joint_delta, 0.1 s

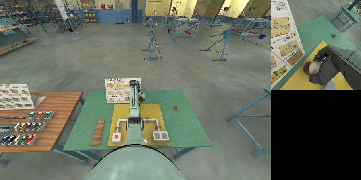R joints -1 37 69 -18 -103 78, 723 -24 124, -4 33 -94, 15 -93 -34, 48, tips 20 20 149, 30 86 149, 8 89 150, -13 52 67. Torso joints 780. Base. Head 0 45. Camera 111 0 891, 71 0 -71, 0 -100 0

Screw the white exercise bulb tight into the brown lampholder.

R495522457500457692485t500513498i499495499m500492498r500500500 B500500500
